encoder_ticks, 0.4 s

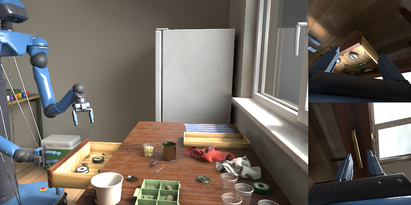R joints -2 -27 88 -2 28 91, 435 -202 679, 100 4 0, 0 0 100, 36. L joints -17 7 122 11 -111 -22, 474 56 816, 25 -26 -93, 69 72 -1, 94. Torso joints 541. Base. Camera 1190 -1406 1215, -17 97 -17, 98 18 0
2028,1745,3050,2029,2372,3089,36,1856,2133,3438,2168,790,1803,94,541,0,0,2048

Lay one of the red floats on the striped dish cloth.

2027,1709,3156,2046,2250,3020,39,1820,2156,3407,2132,803,1884,94,541,0,0,2048
